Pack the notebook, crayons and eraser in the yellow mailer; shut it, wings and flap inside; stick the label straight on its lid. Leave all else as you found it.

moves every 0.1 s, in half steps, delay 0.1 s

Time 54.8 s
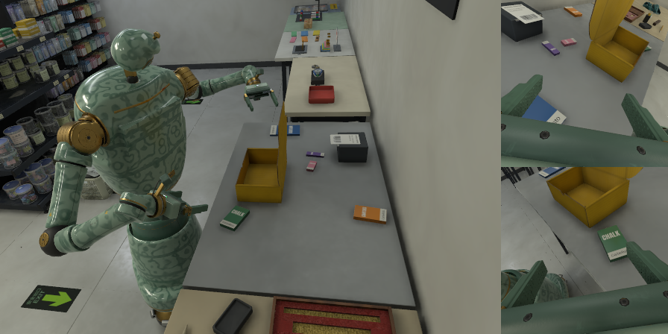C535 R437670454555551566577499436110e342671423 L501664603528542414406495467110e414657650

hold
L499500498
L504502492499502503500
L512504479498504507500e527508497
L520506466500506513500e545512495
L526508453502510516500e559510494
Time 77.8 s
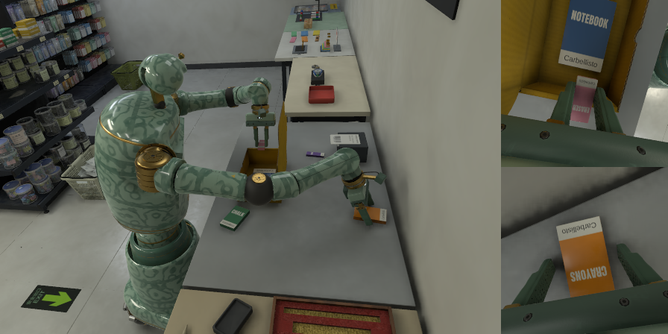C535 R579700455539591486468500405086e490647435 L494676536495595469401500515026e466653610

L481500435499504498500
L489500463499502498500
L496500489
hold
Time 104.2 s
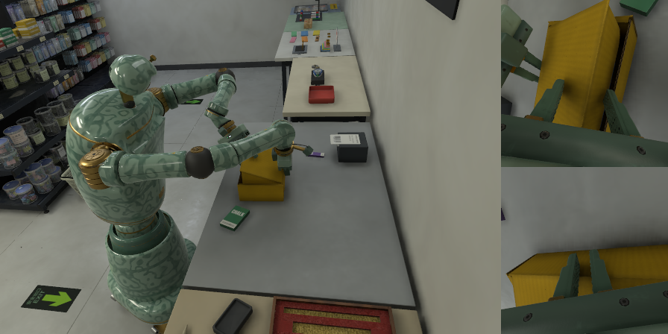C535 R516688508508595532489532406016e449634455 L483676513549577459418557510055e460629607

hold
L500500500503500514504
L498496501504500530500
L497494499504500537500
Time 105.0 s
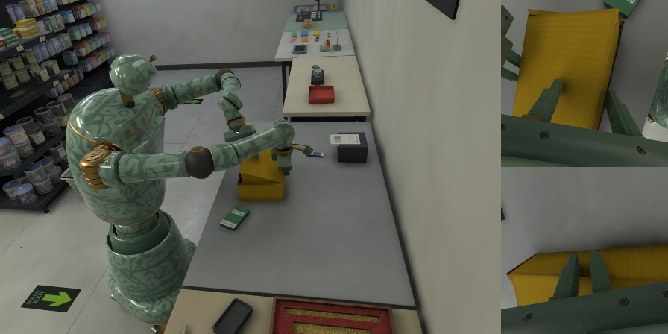C535 R516689508507595532489533406016e449634455 L482676513516592464403521512059e461629603

L494518502504500537500
L496520501503500533500
L496520501503498527500
L497520499503498516500
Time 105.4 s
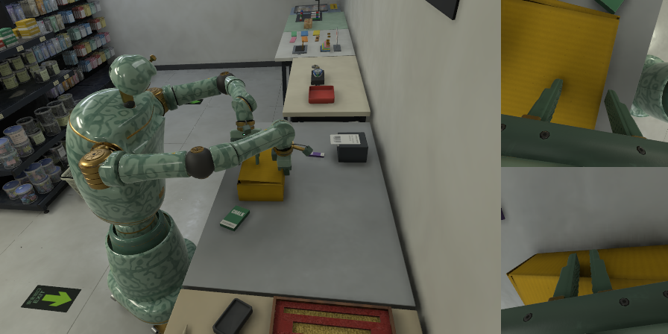C535 R516689508507595532489533406016e449634455 L481679513495594466401499512059e462631601

L498518501502500506500
L498510501
hold
hold
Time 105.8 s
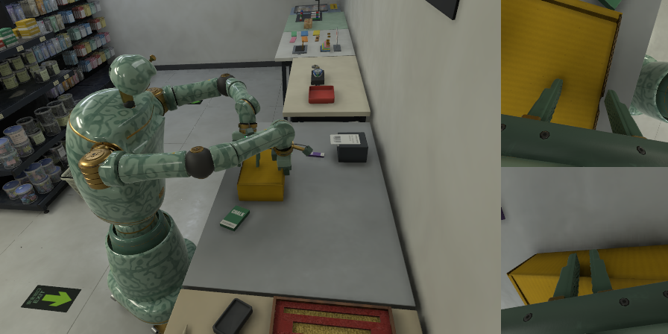C535 R516688508508594532489533406016e449634455 L481681513492594466401496512059e462633599

R503472484 L503476503501500502513
R505444466 L515448507501500497500
R495430449 L543446521500498487500
R476434437501498502500 L572466536500498477500
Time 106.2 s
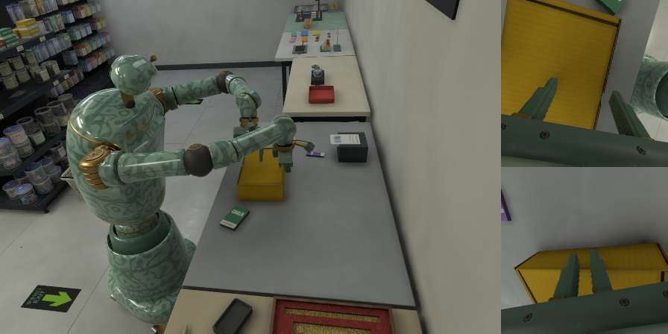C535 R517681503508594532489533406016e449631453 L484674515494594467401498512072e462629599

R456446430 L589484543501500472500
R439458430499500504500 L596490545502500470500
R438470439499500504500 L594490543502498470500
R447478453499500504500 L594490545502498470500
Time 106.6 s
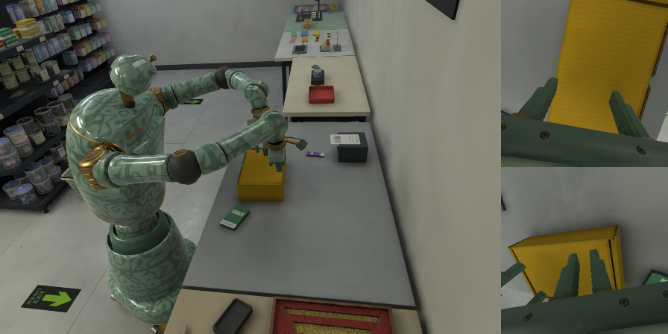C535 R505669487506595532489532406016e441623431 L506671525517593468403521511072e460626604

R468488475 L595492547500498470500
L594492545500498470500
L594490545499498468500
R500500500501500502500 L594490545501500468500
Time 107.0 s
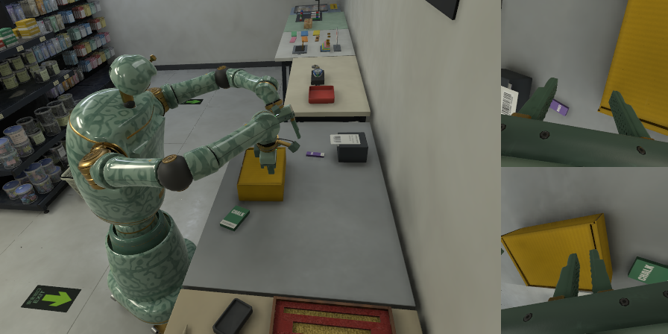C535 R501668484505595532488532406016e439622426 L527669536538587469410542510072e459627607

L592490544502500470500
L594488543499498468500
L594488543499498468500
L589488543500498470500
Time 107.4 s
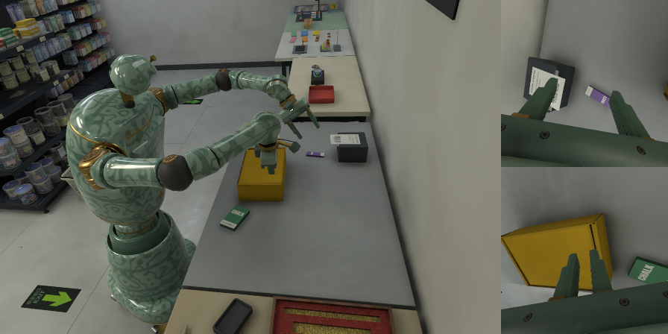C535 R501668484504595532488532406016e439622426 L548667546556577470422561510072e460631606

L579490538501498472500
L564490531500498477500
L538494516499500485500
hold
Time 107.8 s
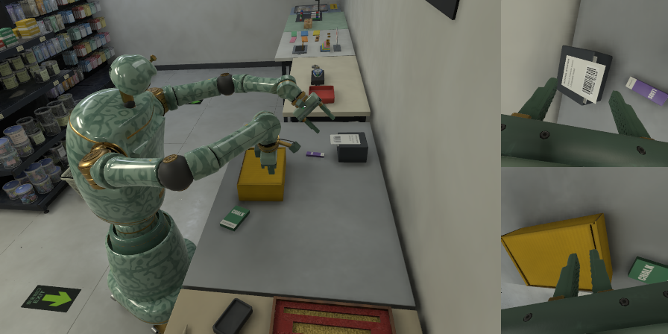C535 R502668484504595532488532406016e439622427 L562666553568567471432573510072e461634603

hold
hold
L517520500
L534540501
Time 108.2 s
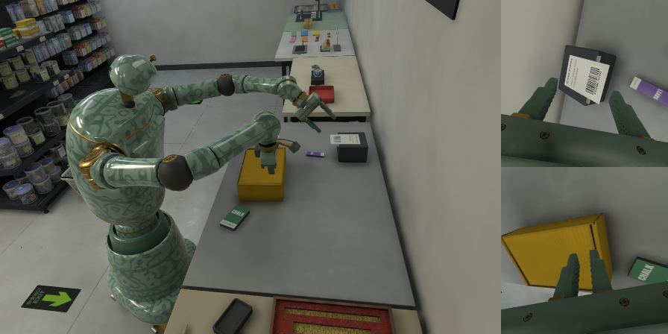C535 R501668484504595532488532406016e439622427 L563668554568567471432573509072e462635602

L537544496
L532534493
L526524491
L522518490
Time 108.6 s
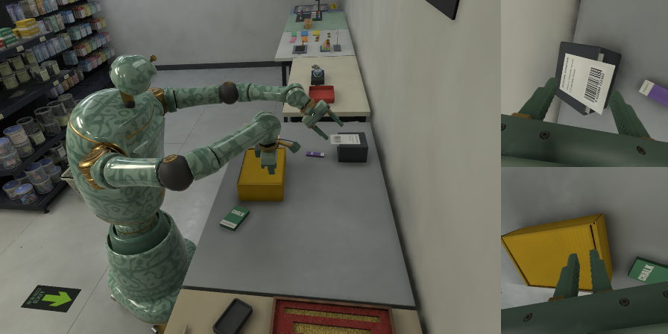C535 R501668484504595532488532406016e439622427 L571676553568567471432573509072e464640589

L511512494
hold
hold
hold
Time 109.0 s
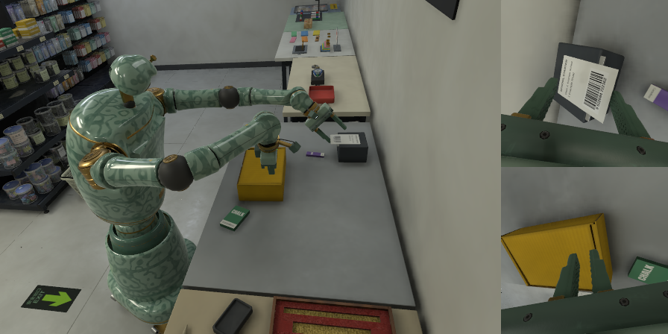C535 R501668484504595532488532406016e439622427 L572678552568567471432573509072e464640584

L500498500
L500498500
L500498500500500500460
L497498499500500500460
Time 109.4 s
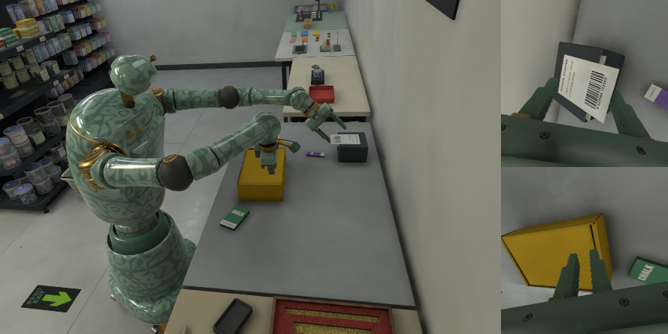C535 R501668484504595532488532406016e439622427 L572678552568567471432573509072e464640583

L497498499502500499460
R500500500 L504498499501500497460
hold
hold
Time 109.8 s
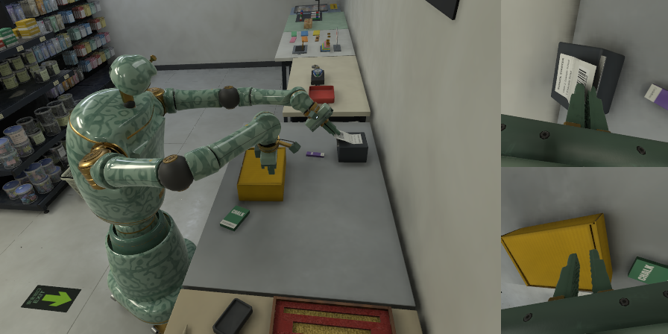C535 R502668484504595532488532406016e439622426 L573678552568567471432573510000e464640583

hold
hold
L494486500
L486464503
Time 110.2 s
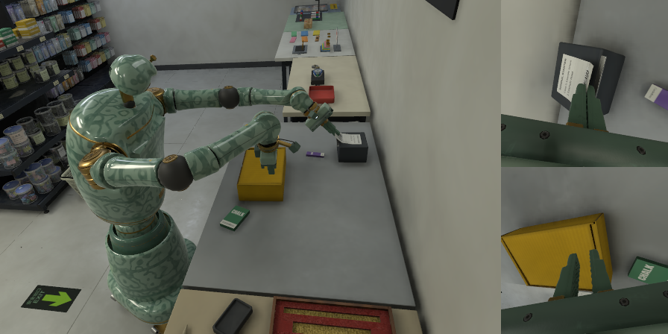C535 R501668484504595532488532406016e439622426 L572678552568567471433573510000e464640583

L476446504
L466436506
L454434501
L439438494
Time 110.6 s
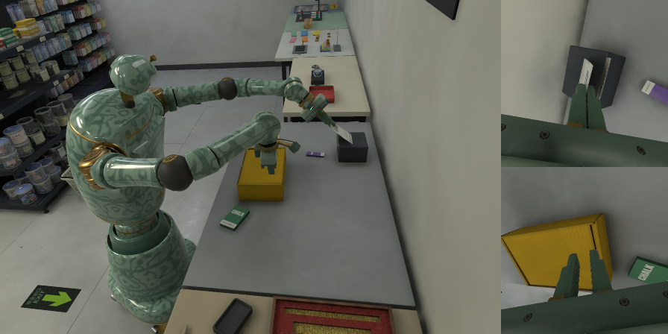C535 R501668484504595532488532406016e439622426 L565664552569567471433574510000e462633599

L423456480
L412476467
L407490458499500503500
L406496455
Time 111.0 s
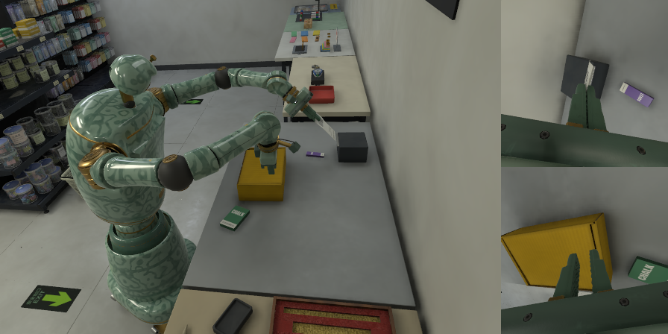C535 R501668484504595532488532406016e439622426 L547657546569567471433573509000e458627611

L403496453
L403498453
L405498453
L405498453
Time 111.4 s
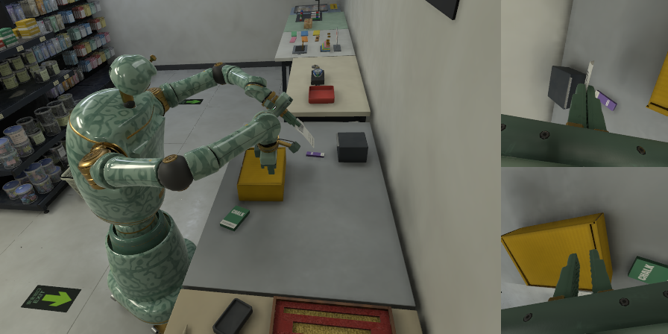C535 R501668484504595532488532406016e439622426 L529657537569567471433573509000e456625615

L405496453
L403496453500498500500
L405496453
L405498453
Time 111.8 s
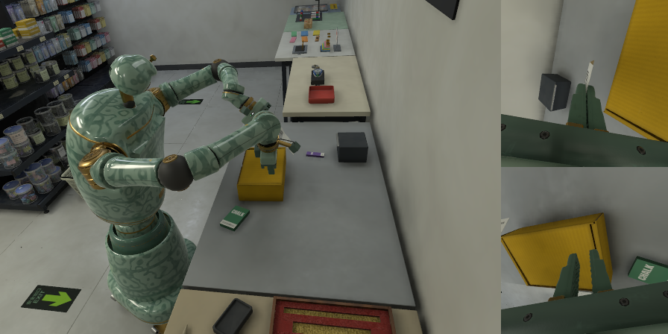C535 R501668484504595532488532406016e439622426 L506656525569566472433574508000e456619612

L413498456
L424498463
L446498472
L475498488
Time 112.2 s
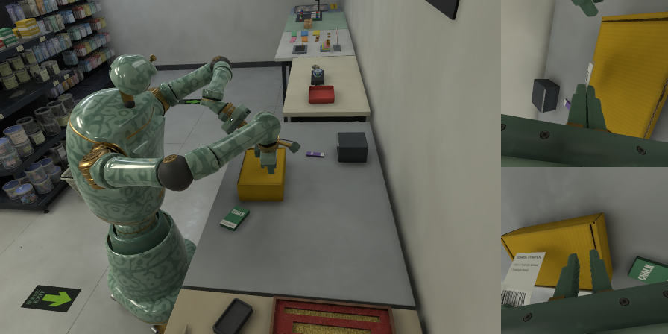C535 R501668484504595532488532406016e439622426 L490655517569566472433574508000e457614604

L495498498
hold
hold
hold
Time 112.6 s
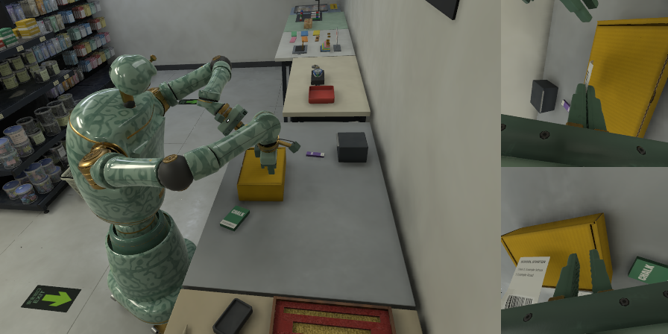C535 R501668484504595532488532406016e439622426 L489655517569567472433573508000e457614604

R498498501500500500484 L506522498503498501500
R500500506 L512546498504496501500
R502510537 L506552498502498499500
R504518573 L496548501
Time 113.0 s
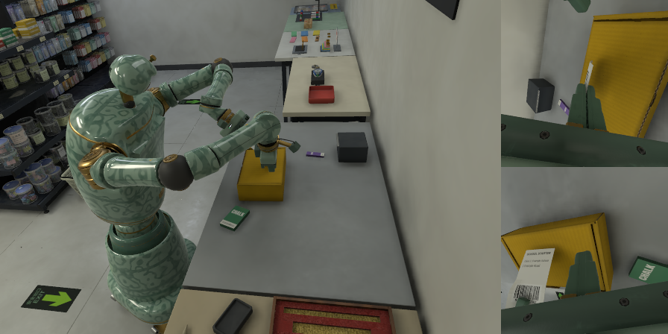C535 R502669487504595532488532406000e440622429 L491663516569567474432573509000e459618602

R504522596 L487542505
R504522602 L482538502
R504518590 L482536502
R502514571 L485534501
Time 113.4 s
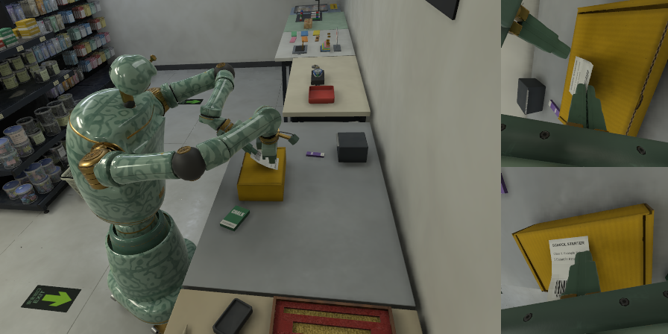C535 R503673506503595532488532406000e445624440 L488671517569567474432573508000e460621601

R499508540 L492522501
R498502513
hold
hold
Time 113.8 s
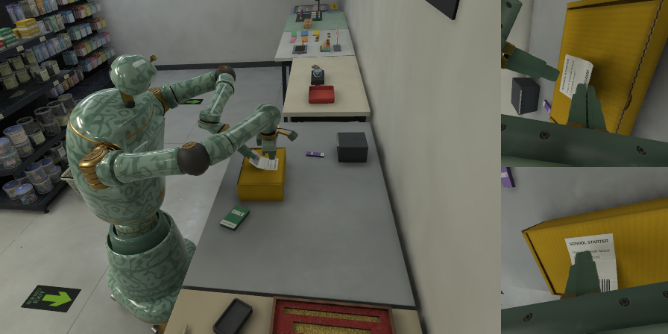C535 R503675513504595532488532406000e447626447 L487675517569567474432573508000e461624600

hold
hold
R498516513
R498532524
R498534518
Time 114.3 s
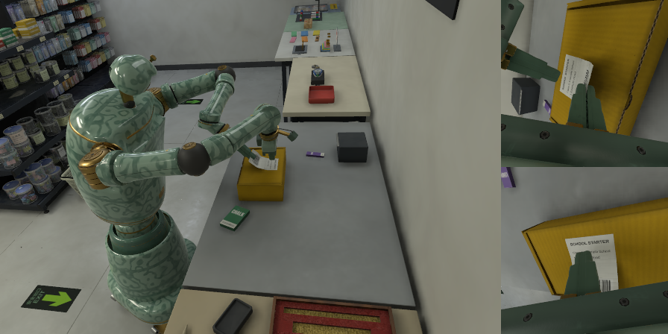C535 R503678515504595532488532406000e448628449 L487675517569567474432573508000e461624600

R499524504
R498514501
hold
hold
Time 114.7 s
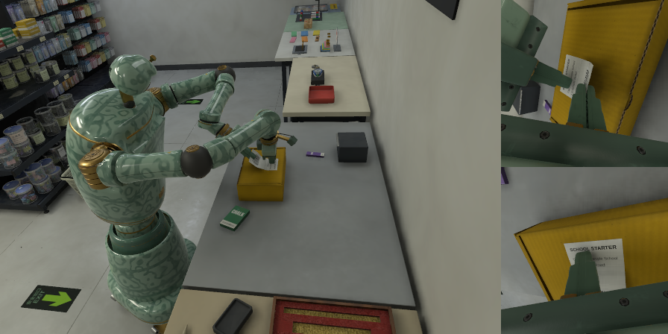C535 R503682516504595532488532406000e448630449 L487675517569567474432573508000e461624601

L498498501500500500516
hold
hold
hold
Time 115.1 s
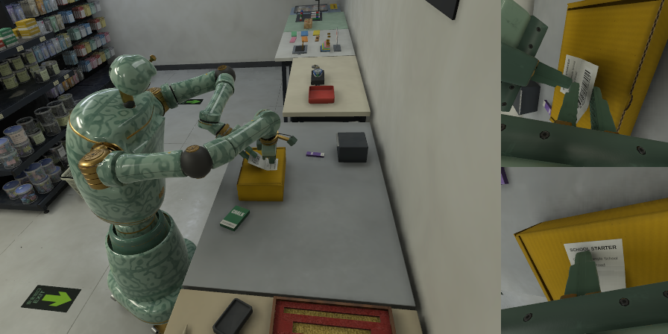C535 R503682517504595532488532406000e448630449 L487675517569567474432573508016e461624601

L496498499e499490498
L473492503e495466491
L449486512e491458493
L442478522499496503500e489462506
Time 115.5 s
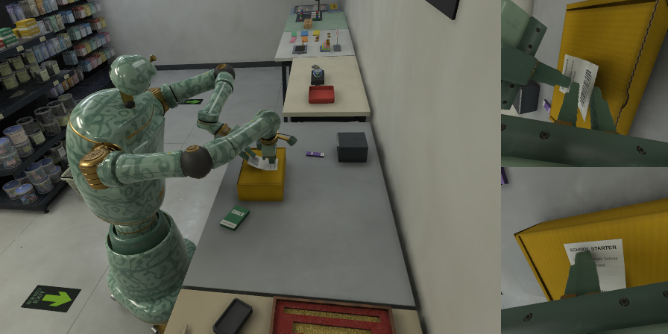C535 R503682517504595532488532406000e448630449 L485674517569567474432573508016e460620600

L449474537496492508500
L471468561493488515500
R500500500 L494464580490482520500
R498490501 L504462590489480523500
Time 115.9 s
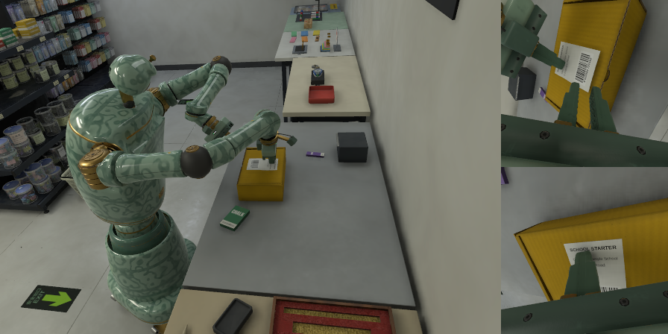C535 R503682517504595532488533406000e448630449 L474669525567570475428569502016e457615607

R490478501 L504460590489480523500
R461478505 L501464580491482522500
R437490507 L501472563493486517500
R455496503 L502482535495490510500
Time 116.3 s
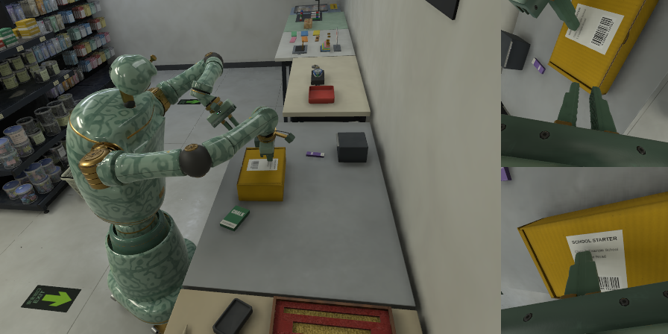C535 R497679517504595532488532406000e447628444 L475660546557579478418555485016e443617631

R483498500 L500494513
hold
hold
R498518501
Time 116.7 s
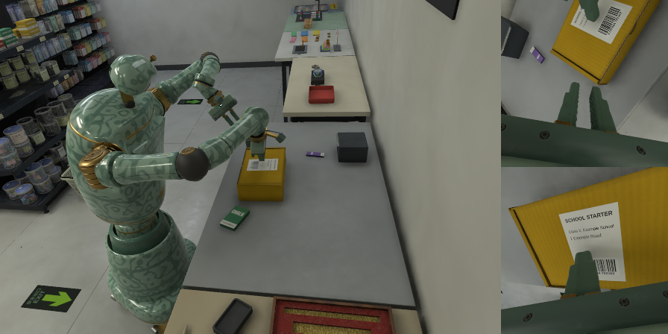C535 R493678517504595532488532406000e447627443 L475659549555581478416552482016e442617633

R498534501
R497524499
R497506499
R499496498
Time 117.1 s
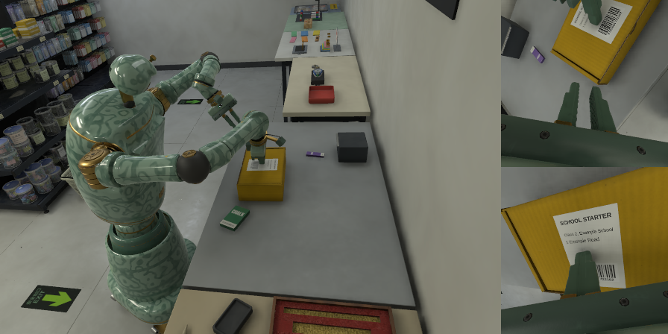C535 R493682518504595532488533406000e447630443 L475659549555581478417552482016e442617632

R492484501
R459484504
R429494508
R451512505
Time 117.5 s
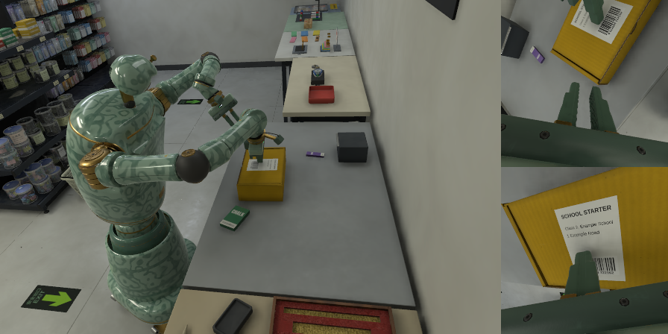C535 R487680518504595532488532406000e446628439 L475659549555581478417552482016e442617632

R488524502
R503520501
R502508499
hold
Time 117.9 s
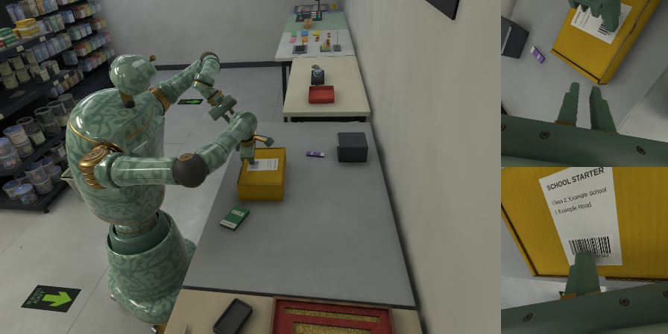C535 R483682519504595532488533406000e445629438 L475659549555581478417552482016e442617632

hold
R498476494500500500540 L500498500500500500534
R493444486500500500540
R479432465500500500535
